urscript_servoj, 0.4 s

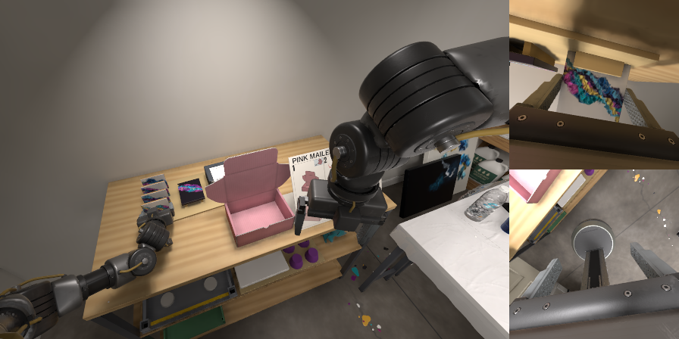R joints 118 16 -96 130 -73 22 -153, 374 -97 382, 0 0 -100, 0 -100 0, 110. L joints 16 41 -53 85 44 -49 53, 582 478 57, 76 48 -44, -53 85 0, 95. Torso joints 892. Base. Camera 132 13 754, 73 11 -68, 16 -99 0
servoj([2.0661, 0.2750, -1.6675, 2.2759, -1.2822, 0.3864, -2.6787]) # right
rq_move(0) # right
servoj([0.2840, 0.7199, -0.9328, 1.4863, 0.7600, -0.8531, 0.9194]) # left
rq_move(34) # left
set_torso([0.892])
set_base([0.000, 0.000, 0.0000])

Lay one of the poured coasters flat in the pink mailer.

servoj([2.0667, 0.2761, -1.6663, 2.2799, -1.2816, 0.3861, -2.6753]) # right
servoj([0.2868, 0.7456, -0.9257, 1.5592, 0.7815, -0.9035, 0.8763]) # left
rq_move(57) # left
